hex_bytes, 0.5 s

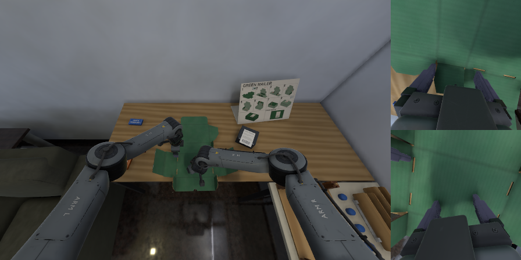R -1 810 242, -11 97 23, 91 0 42, 80. L -124 789 362, -8 99 10, 2 10 -99, 94. Base. Head 0 57. Camera 828, 0 84 54, 100 0 0

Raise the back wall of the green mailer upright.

80080080080080080026C7DC8B567577389081928D800800800800800
